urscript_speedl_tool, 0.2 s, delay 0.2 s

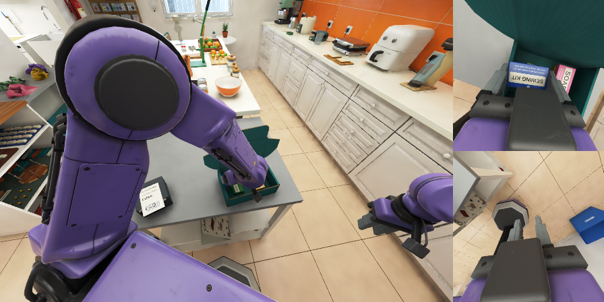R 427 486 127, 1 100 1, 93 -1 -37, 29. L 27 526 328, -20 86 47, 92 0 40, 79. Base. Head 22 49. Camera 1496, 0 75 66, 100 0 0

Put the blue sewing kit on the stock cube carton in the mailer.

speedl(in_tool([0.000, 0.000, 0.000, 0.00, 0.00, 0.00]), a=5) # right
rq_move(177) # right
speedl(in_tool([-0.030, 0.000, 0.053, 0.00, 0.00, 0.00]), a=5) # left
rq_move(53) # left
set_base([0.000, 0.000, 0.00])
set_head([0.00, 0.00])
